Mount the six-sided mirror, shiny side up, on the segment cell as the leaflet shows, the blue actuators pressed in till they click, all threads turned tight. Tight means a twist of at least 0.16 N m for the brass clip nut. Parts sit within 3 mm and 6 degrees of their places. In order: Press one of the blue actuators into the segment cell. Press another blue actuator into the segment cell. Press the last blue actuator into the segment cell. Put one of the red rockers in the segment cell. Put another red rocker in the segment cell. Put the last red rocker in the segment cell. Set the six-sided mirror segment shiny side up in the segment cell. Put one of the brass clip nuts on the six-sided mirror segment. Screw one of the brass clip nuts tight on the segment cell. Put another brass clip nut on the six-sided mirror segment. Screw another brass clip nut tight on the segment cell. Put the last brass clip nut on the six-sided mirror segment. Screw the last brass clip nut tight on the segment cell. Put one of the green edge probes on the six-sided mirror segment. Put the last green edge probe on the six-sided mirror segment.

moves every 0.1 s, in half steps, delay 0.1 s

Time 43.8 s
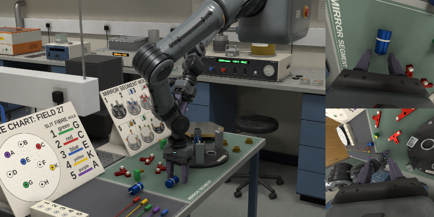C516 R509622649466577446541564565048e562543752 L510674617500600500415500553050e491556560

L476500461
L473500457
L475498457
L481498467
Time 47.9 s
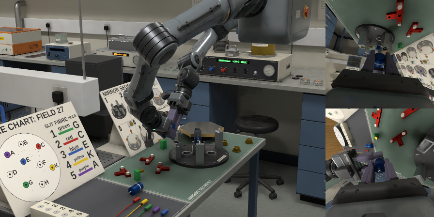C516 R504633641466576445541565565029e559550742 L504639640541565564416500554029e493540543

hold
hold
hold
hold
hold
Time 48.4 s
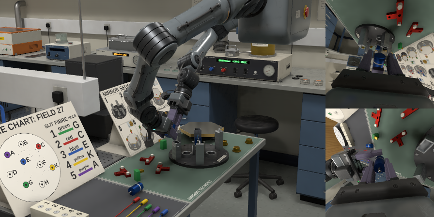C516 R504633641466576445541564565029e559550742 L504639641541565564416500554044e493540543

R500498500 L499498498
R504492507 L493488488
R515484516503502497500 L485476476501500502500
R534484529511504490500 L476472461504508511500
R556486540520504484500e493464519 L470474454505518522506
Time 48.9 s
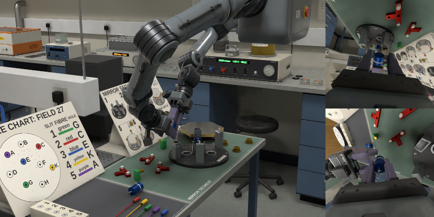C516 R505632643466577446542563565029e559549744 L502636638541565565416499554044e494537541

R577496549528506476500e486462509 L469490456508534537500
R590506554536510471500e479468493 L472508461510550552500e497478497
R598510556538512470500e474474479 L473522465510562560500
R598510556540510470500e468478470 L473530467511570564500
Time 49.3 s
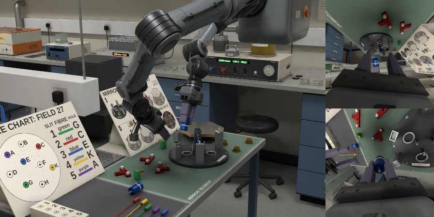C516 R521631653477591464554542573029e557542746 L496634628537572559435475572050e495531537

R588512554538510472500e470488462 L477534468509576564500
R579518548534510477500e475498459 L477532466508578562500
R559530537526508484500e482508463 L475532467506582559500
R540544524517504488500 L475534465503584556500
